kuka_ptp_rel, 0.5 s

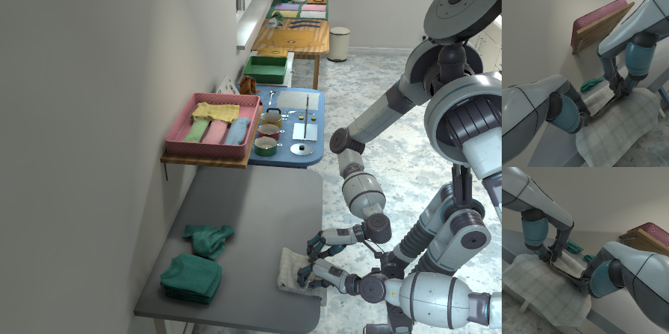R joints 51 16 -109 109 -42 -94 99, 411 169 765, 57 9 -81, 80 14 58, 0, tips 23 51 154, 31 66 156, 7 62 154. L joints -23 41 -5 118 -7 -2 36, 428 284 761, 53 -19 -82, -77 30 -57, 0, tips 17 -53 151, 27 -67 154, 5 -67 153. Torso joints 537. Base. Camera 456 1285 1892, 13 -82 -56, -99 -15 -1

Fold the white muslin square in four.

R: PTP_REL {A1 0.30, A2 0.63, A3 0.27, A4 2.47, A5 0.09, A6 -0.23, A7 -1.56}
L: PTP_REL {A1 -2.95, A2 -1.11, A3 2.32, A4 2.96, A5 -0.19, A6 -1.48, A7 -0.25}
SET_base({forward 0.3, left 0.0, turn_left -0.01})
